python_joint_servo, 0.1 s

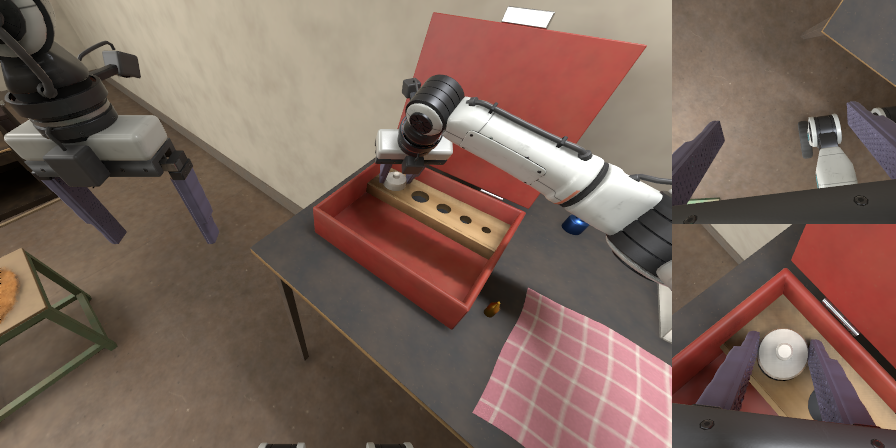R joints 73 26 -69 84 49 -84 53, 649 -141 55, 50 -1 -87, -3 -100 0, 51. L joints 119 56 -104 114 -72 93 -124, 400 251 148, 0 0 -100, 0 -100 0, 128. Torso joints 277. Head 0 48. Camera 149 0 444, 67 0 -74, 0 -100 0
right.servo_j([1.274, 0.457, -1.196, 1.459, 0.851, -1.458, 0.932])
right.gripper.move(0.051)
left.servo_j([2.071, 0.984, -1.821, 1.991, -1.254, 1.617, -2.161])
left.gripper.move(0.128)
torso.move(0.277)
head.move(-0.002, 0.836)

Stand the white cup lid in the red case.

right.servo_j([1.270, 0.457, -1.197, 1.458, 0.848, -1.454, 0.934])
right.gripper.move(0.049)
